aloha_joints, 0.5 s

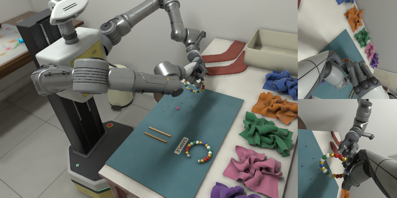R joints 112 40 -115 96 -41 -9 119, 650 132 120, 61 26 -75, -5 96 29, 2, tips 17 37 122, 19 64 124, 7 47 80, -11 43 71. L joints 92 82 -94 125 117 -17 115, 604 138 138, 1 -100 -7, -58 -6 81, 1, tips 17 -38 134, 17 -63 135, 7 -49 68, -11 -47 60. Torso joints 513. Camera 888 -717 786, -41 64 -65, 89 45 -11
[1.603, 1.439, -1.637, 2.187, 2.038, -0.295, 2.003, 0.01, 0.017, -0.038, 0.134, 0.017, -0.063, 0.135, 0.007, -0.049, 0.068, -0.011, -0.047, 0.060, 1.953, 0.690, -2.009, 1.682, -0.712, -0.149, 2.069, 0.02, 0.017, 0.037, 0.122, 0.019, 0.064, 0.124, 0.007, 0.047, 0.080, -0.011, 0.043, 0.071, 0.513]

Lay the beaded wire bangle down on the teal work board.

[1.604, 1.438, -1.639, 2.187, 2.036, -0.294, 2.005, 0.00, 0.024, -0.054, 0.129, 0.020, -0.046, 0.128, 0.007, -0.049, 0.068, -0.011, -0.047, 0.060, 2.063, 0.610, -2.208, 1.864, -0.349, -0.650, 2.232, 0.00, 0.017, 0.045, 0.119, 0.020, 0.056, 0.120, 0.007, 0.047, 0.074, -0.011, 0.043, 0.066, 0.513]
